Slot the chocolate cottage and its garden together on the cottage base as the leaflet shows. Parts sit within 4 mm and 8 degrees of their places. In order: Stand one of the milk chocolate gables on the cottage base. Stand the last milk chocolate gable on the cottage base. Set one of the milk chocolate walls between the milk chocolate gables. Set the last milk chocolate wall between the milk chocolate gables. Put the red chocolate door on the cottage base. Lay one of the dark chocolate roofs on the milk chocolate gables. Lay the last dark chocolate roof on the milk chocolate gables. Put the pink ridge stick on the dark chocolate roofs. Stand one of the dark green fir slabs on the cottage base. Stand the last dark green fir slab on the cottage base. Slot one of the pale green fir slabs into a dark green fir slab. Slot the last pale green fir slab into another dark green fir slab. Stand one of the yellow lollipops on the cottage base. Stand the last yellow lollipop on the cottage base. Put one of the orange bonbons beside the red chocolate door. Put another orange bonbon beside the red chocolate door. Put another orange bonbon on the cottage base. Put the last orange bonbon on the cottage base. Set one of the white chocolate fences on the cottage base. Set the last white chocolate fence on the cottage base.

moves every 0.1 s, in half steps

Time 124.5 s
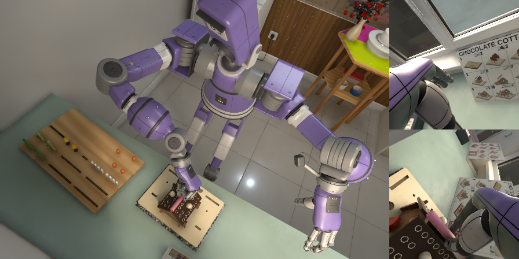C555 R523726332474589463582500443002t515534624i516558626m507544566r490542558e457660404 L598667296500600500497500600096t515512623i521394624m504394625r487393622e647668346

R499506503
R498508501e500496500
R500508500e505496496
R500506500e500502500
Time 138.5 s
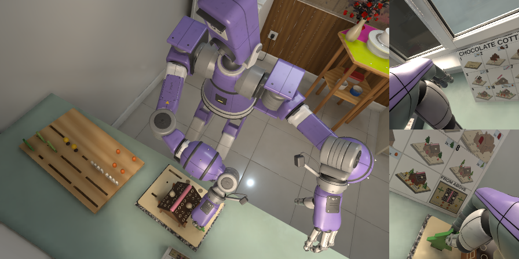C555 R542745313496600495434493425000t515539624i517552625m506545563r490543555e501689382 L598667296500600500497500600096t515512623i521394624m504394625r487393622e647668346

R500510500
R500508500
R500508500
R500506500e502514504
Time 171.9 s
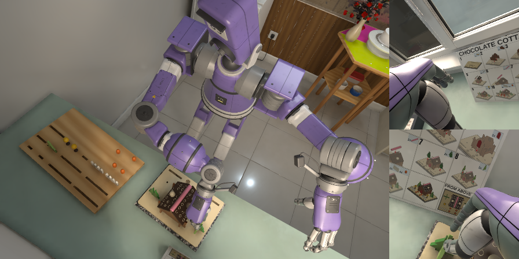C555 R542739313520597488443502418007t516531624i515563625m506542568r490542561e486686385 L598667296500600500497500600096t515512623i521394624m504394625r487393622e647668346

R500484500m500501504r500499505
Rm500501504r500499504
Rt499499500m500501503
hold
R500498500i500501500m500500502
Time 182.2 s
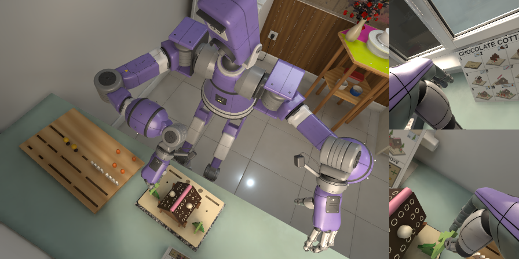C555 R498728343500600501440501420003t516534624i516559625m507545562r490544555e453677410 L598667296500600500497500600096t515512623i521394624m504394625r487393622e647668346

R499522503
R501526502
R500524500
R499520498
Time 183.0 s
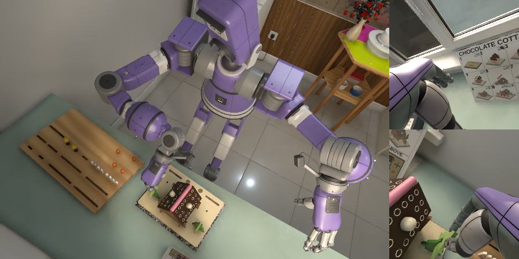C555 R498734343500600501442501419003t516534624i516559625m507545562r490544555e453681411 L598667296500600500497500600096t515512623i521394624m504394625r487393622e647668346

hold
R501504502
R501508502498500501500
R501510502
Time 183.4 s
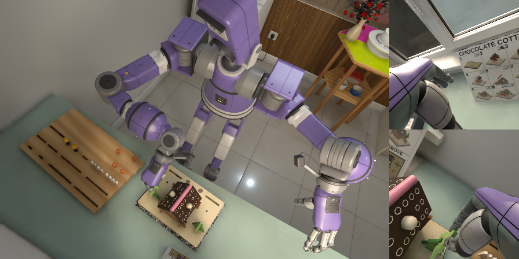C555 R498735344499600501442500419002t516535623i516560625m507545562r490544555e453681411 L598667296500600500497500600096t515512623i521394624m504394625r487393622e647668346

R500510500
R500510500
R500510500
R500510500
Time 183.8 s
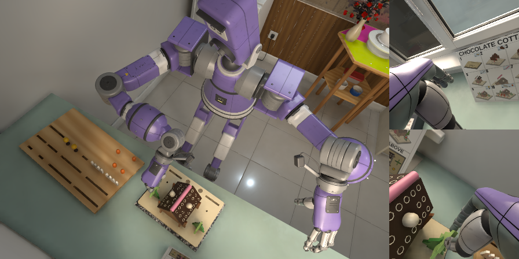C555 R498737344499600501442500419002t516535623i516560625m507545562r490544555e453683411 L598667296500600500497500600096t515512623i521394624m504394625r487393622e647668346

R500510500
R500510500t501510497i502488496
R500510500
R500510500
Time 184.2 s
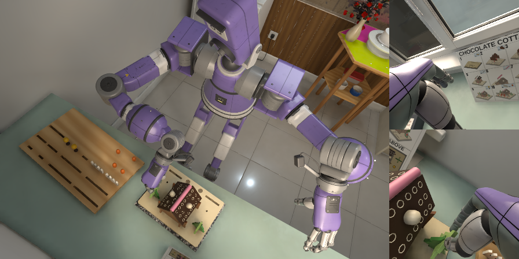C555 R498740344499600500442500419002t516535624i516560625m507545562r490544555e453684411 L598667296500600500497500600096t515512623i521394624m504394625r487393622e647668346

R500510500
R500510500
R500510500
R500508500
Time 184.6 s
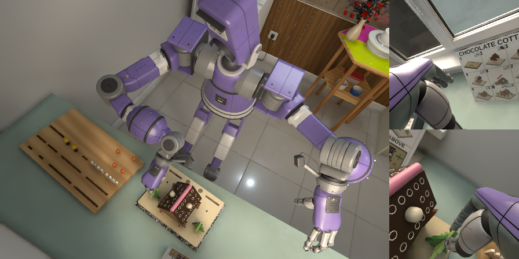C555 R498742344499600500442500419003t516535624i516559625m507545562r490544555e454685411 L598667296500600500497500600096t515512623i521394624m504394625r487393622e647668346

R500508500e501496497
R500508500
R500506500
hold
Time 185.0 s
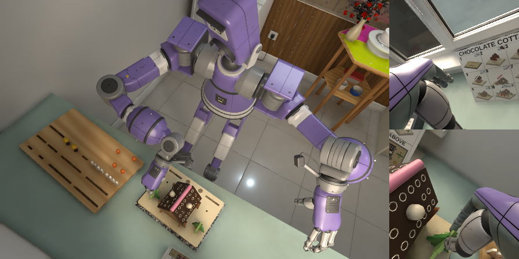C555 R498743344499600500442500419002t516535624i516559625m507545562r490544555e454685411 L598667296500600500497500600096t515512623i521394624m504394625r487393622e647668346

R500502500t500511497
R500500500
hold
hold
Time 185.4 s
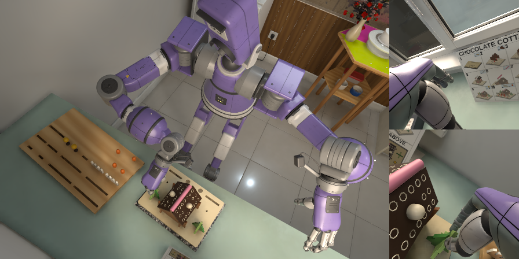C555 R498743344499600500442500419002t515535624i516559625m507545562r490544555e454685411 L598667296500600500497500600096t515512623i521394624m504394625r487393622e647668346

hold
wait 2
Rt500505498i501494498
Rt500500499i500499500
Rt500499500i500501500
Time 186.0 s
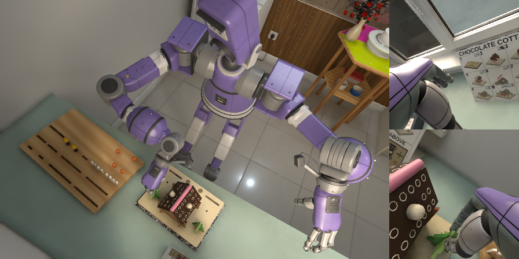C555 R498743344499600500442500419004t515533624i516560625m507545562r490544555e454685411 L598667296500600500497500600096t515512623i521394624m504394625r487393622e647668346

Rt500499500i500502500
Rt500499500i500502500
hold
R500494500
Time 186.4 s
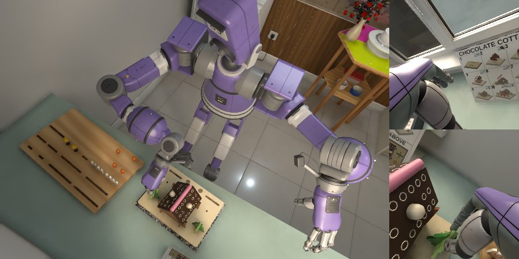C555 R498743344499600500442500419007t515532624i516562625m507545562r490544555e454685411 L598667296500600500497500600096t515512623i521394624m504394625r487393622e647668346

R500482500t500499501m500500502r500498504
R500474500t500498501i499501500m500499507r500499505
R500472500m500499505r500499505
R500480500i500501500m499499507r500499505
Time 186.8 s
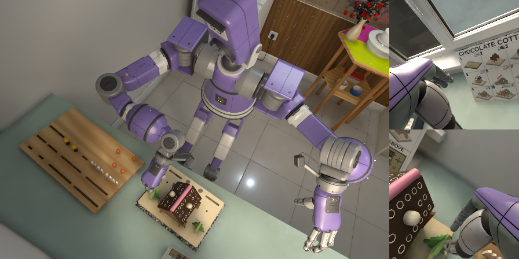C555 R498738344499600500442500419008t515530625i515564625m507544568r490542561e453683411 L598667296500600500497500600096t515512623i521394624m504394625r487393622e647668346

Rm499500505r500499505
Rm500500505r500499504
hold
Rm500500502
R494496502501498502500t500495500i499504500
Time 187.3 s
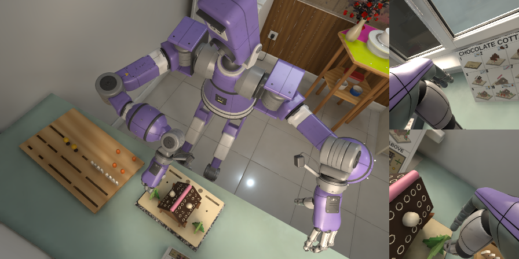C555 R498738344499600500442500419008t515530625i515564625m506543574r490541566e453682411 L598667296500600500497500600096t515512623i521394624m504394625r487393622e647668346

R486488508501492502500
R468488517503486501500i500503500
R447492528503478503500
R429498538502470506500i500501500e451474587
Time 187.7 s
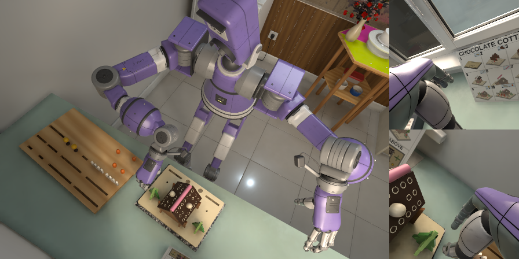C555 R491735347497600502451500413015t515525625i515568625m506543574r490541566e448680419 L598667296500600500497500600096t515512623i521394624m504394625r487393622e647668346

R419504544502464506500e455474601
R415508546504462505500e461478609
R413510547502462506500e471480609
R413510547501462508500
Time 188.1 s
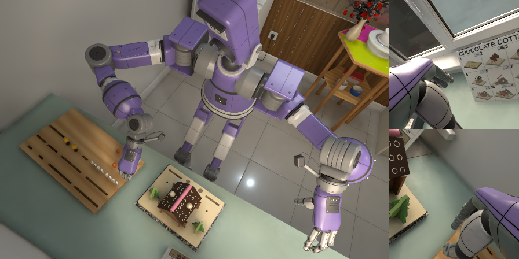C555 R472737357492600502477500403015t515525625i515568625m506543574r490541566e439675441 L598667296500600500497500600096t515512623i521394624m504394625r487393622e647668346

R416512548501464508500
R416512548502464506500
R411512547500462506500
R413512547500462506500
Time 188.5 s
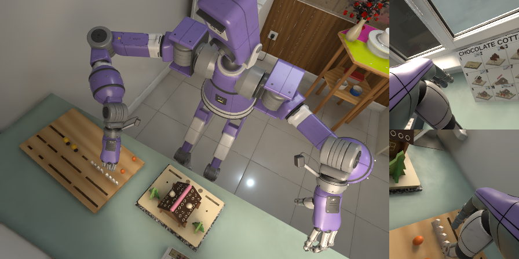C555 R454739367486599499504500400015t515525625i515568625m506543574r490541566e438672461 L598667296500600500497500600096t515512623i521394624m504394625r487393622e647668346

R414510548499462507500
R416510548499462507500
R412512549499462507500
R416512548499462507500
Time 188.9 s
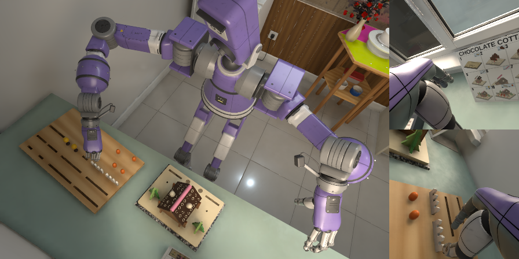C555 R434742377482598494532500405015t515525625i515568625m506543574r490541566e440670472 L598667296500600500497500600096t515512623i521394624m504394625r487393622e647668346

R416512548499462507500
R421510543499464507500
R426508541496466506500
R444508532497472503500
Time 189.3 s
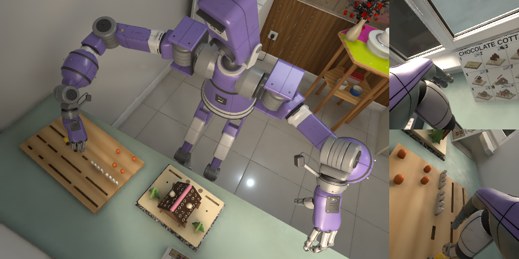C555 R417744386480597487555500417015t515525625i515568625m506543574r490541566e440672474 L598667296500600500497500600096t515512623i521394624m504394625r487393622e647668346

R461506520497482503500
R478502509499490503500e499496492
R491500504
hold
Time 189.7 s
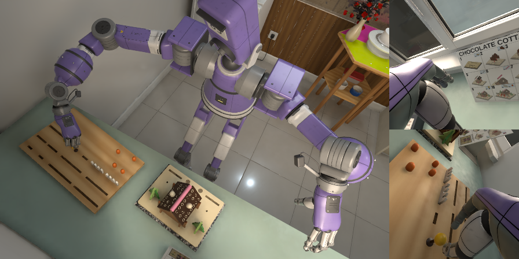C555 R411744389480597483563500422015t515525625i515568625m506543574r490541566e440672472 L598667296500600500497500600096t515512623i521394624m504394625r487393622e647668346

hold
hold
R500508500
R501516502
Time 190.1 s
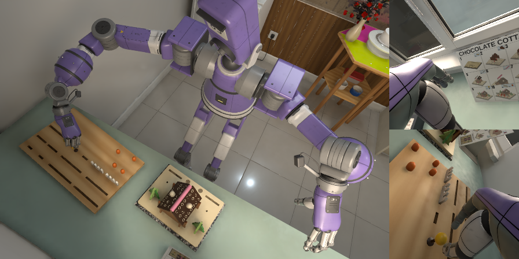C555 R411745389480597484563500422015t515525625i515568625m506543574r490541566e440672471 L598667296500600500497500600096t515512623i521394624m504394625r487393622e647668346

R501522502
R500524500
R500522500
R502516499
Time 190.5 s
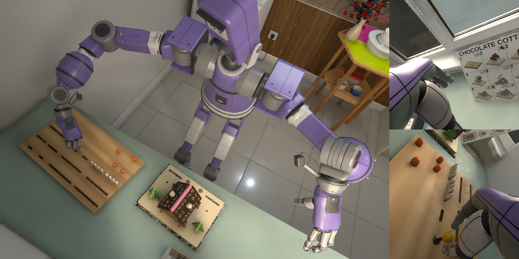C555 R411750389480597484563500422015t515525625i515568625m506543574r490541566e439673470 L598667296500600500497500600096t515512623i521394624m504394625r487393622e647668346

R502510499
R500502500
hold
Rt500504500i500497500
Rt500506500i500495500
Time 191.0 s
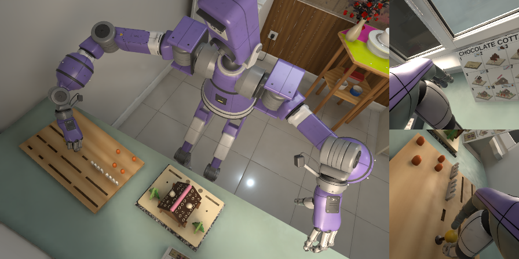C555 R411751389480597484563500422014t515526625i515568625m506543574r490541566e439674470 L598667296500600500497500600096t515512623i521394624m504394625r487393622e647668346

Rt500506500i500495500
Rt500505500i500495500
Rt500503499i500496499
Rt501508497i501492497m500500498r500500498
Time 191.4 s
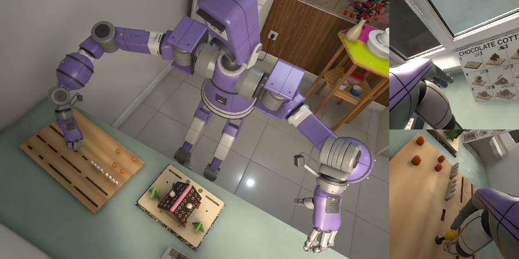C555 R411751389480597484563500422009t515530625i515564626m506543574r490541566e439674470 L598667296500600500497500600096t515512623i521394624m504394625r487393622e647668346

Rt501513496i502487496m500500497r500500497
Rm500500497r500500497
Rt501513496m500500497r500500497
R500492500m500500497r500500497
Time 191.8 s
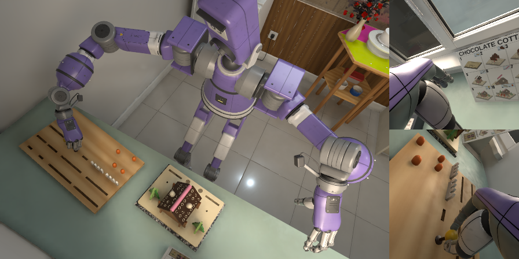C555 R411751389480597484563500422008t515531624i515563625m506544571r490541562e439674470 L598667296500600500497500600096t515512623i521394624m504394625r487393622e647668346

R500484500m500500497r500500497
R500482500m500500497r500501497
R500484500
R500490500m500500497r500501498
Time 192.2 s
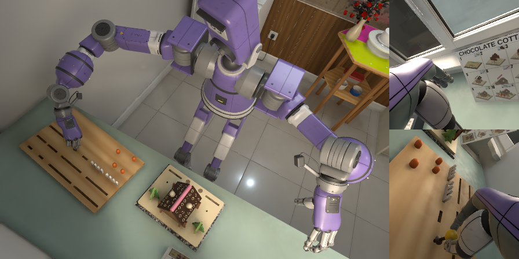C555 R411748390480597484563500422007t515531624i515563625m506544567r490541558e440673471 L598667296500600500497500600096t515512623i521394624m504394625r487393622e647668346

hold
Rm500500497r500501498
hold
R502498499
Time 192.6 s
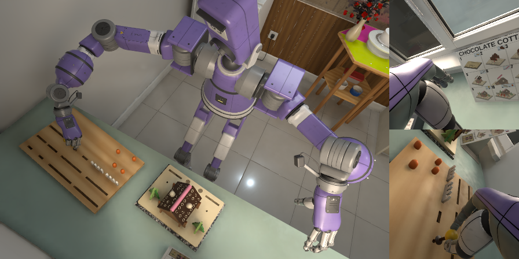C555 R411747390480597484563500422007t515531624i515563625m507544564r490543556e440673471 L598667296500600500497500600096t515512623i521394624m504394625r487393622e647668346

R509488496m500501499
R520478490
R544470480
R567464473
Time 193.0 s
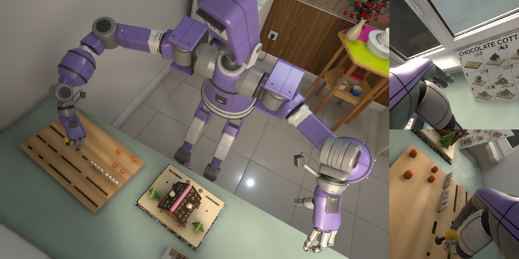C555 R418742386480597484563500422008t515531624i515563625m507545563r490543556e440671473 L598667296500600500497500600096t515512623i521394624m504394625r487393622e647668346

R584462463
R592464460
R597466458499500498500
R595468459e495488487
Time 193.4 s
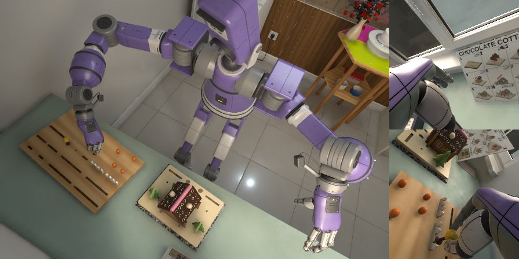C555 R438734378480597484563500422008t515531624i515563625m507545563r490543556e440670474 L598667296500600500497500600096t515512623i521394624m504394625r487393622e647668346

R597466458
R597466458
R595468459499500498500
R597468458
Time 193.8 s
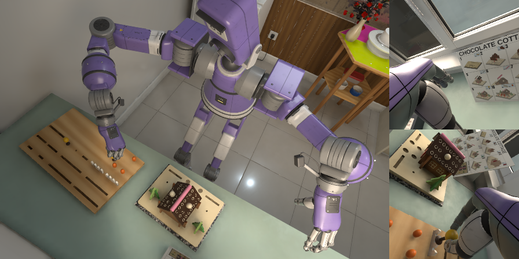C555 R459727369480597483563500422008t515531624i515563625m507545563r490543556e439668467 L598667296500600500497500600096t515512623i521394624m504394625r487393622e647669346

R595468459
R597466458499500498500e495484431
R595468459
R597468458497500499500
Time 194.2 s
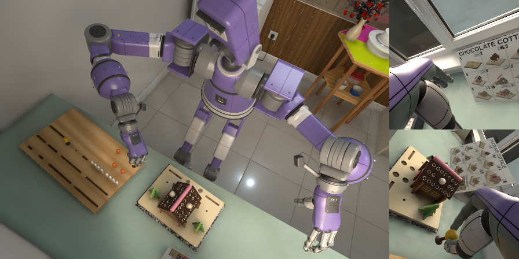C555 R481720360480597483563499422008t515531624i515563625m507545563r490543556e438665453 L598667296500600500497500600096t515512623i521394624m504394625r487393622e647669346

R597466458
R595468459
R595468459e523478404
R597466458e530474404
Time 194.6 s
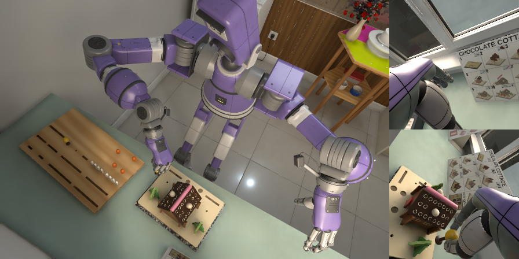C555 R499713352481597482563498422008t515531624i515563625m507545563r490543556e441662432 L598667296500600500497500600096t515512623i521394624m504394625r487393622e647669346

R594468459499500498500e537480407
R595468459e544480408
R597466458e553476409
R597468458e560474415
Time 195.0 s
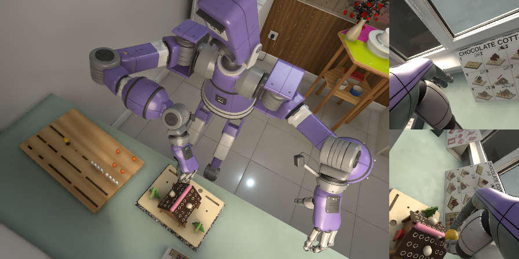C555 R523706342481597482563498422008t515531624i515563625m507545563r490543556e451656412 L598667296500600500497500600096t515512623i521394624m504394625r487393622e647668346

R599476457497500499500
R595488459
R587524464
R578558468
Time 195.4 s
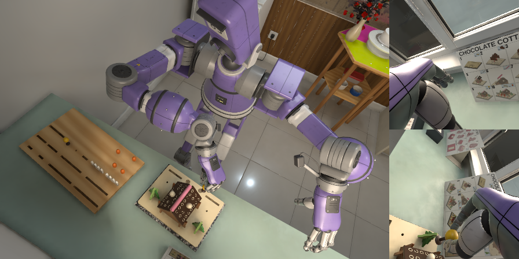C555 R543707334482597482563497422008t515531624i515563625m507545563r490543556e467655395 L598667296500600500497500600096t515512623i521394624m504394625r487393622e647668346

R557586475e551548455
R536600483e537556470
R520606492e524564484
R513606495
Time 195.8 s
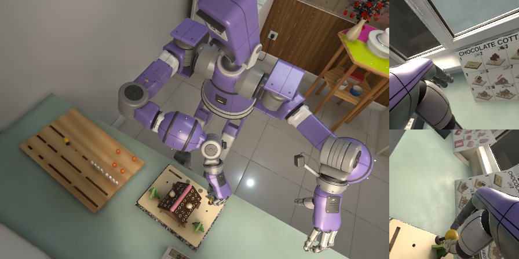C555 R551728330482597482562497422008t515531624i515563625m507545563r490543556e476667388 L598667296500600500497500600096t515512623i521394624m504394625r487393622e647669346

R506596498
R504586500
R500564500
R500546500
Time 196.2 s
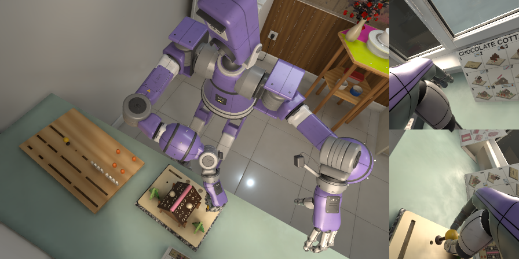C555 R552745330482597482563497422008t515531624i515563625m507545563r490543556e478680388 L598667296500600500497500600096t515512623i521394624m504394625r487393622e647668346

R500522500e506508498
Rt501512497i502487496e501498497
R500500500
hold
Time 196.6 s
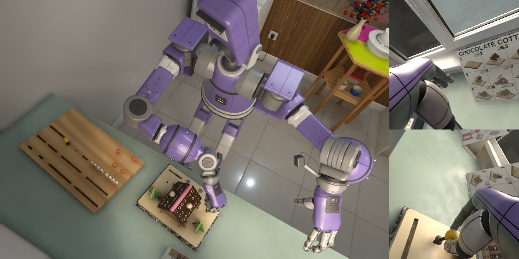C555 R552746330482597481563497422008t515531624i515563625m507545563r490543556e478681388 L598667296500600500497500600096t515512623i521394624m504394625r487393622e647669346

R498500501
R499504503
R499508503
R498510501
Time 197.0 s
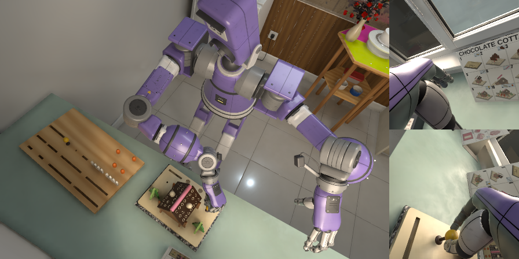C555 R552747330482597481563497422008t515531624i515563625m507545563r490543556e478682388 L598667296500600500497500600096t515512623i521394624m504394625r487393622e647669346

R498510501
R500510500
R500508500
hold
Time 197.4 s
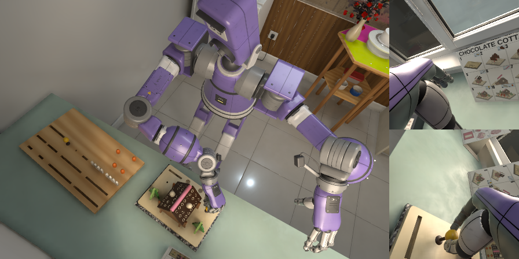C555 R552749330482597481563497422008t515531624i515563625m507545563r490543556e478683388 L598667296500600500497500600096t515512623i521394624m504394625r487393622e647669346

R500500500
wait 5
Rt501509497i501490497
Rt500503499i500497499
Rt500499500i500501500
Rt500499500i500501500
Rt500498500i500502500
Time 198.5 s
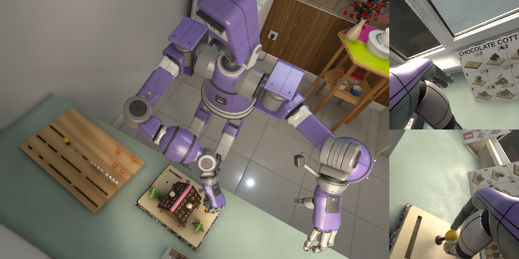C555 R552749330482597481563497422011t514529624i515565625m507545563r490543556e478683388 L598667296500600500497500600096t515512623i521394624m504394625r487393622e647669346

Rt500498500i500502500
Rt500497500i500503500
Rm500499503r500499503
Rm500499507r500499505
Rt501499500m500498507r500499505
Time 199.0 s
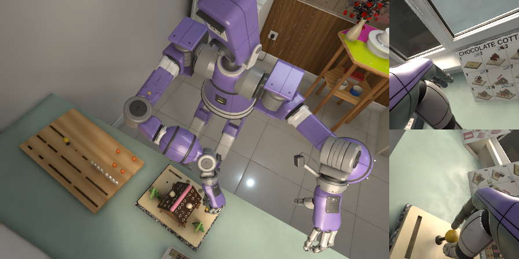C555 R552749330482597481563497422015t514526624i515568626m507543568r490542560e478683388 L598667296500600500497500600096t515512623i521394624m504394625r487393622e647669346

R500498500m500498504r500499506
R500492500m500499503r500499505
R500484500
R500480500
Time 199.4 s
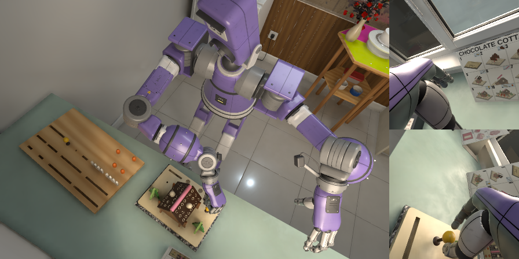C555 R552747330482597481563497422015t515525624i515568626m507542572r490540565e478682388 L598667296500600500497500600096t515512623i521394624m504394625r487393622e647669346

R500484500m500501502r500500501
R500490500
hold
Rm499501501
hold
R500498500m500501501
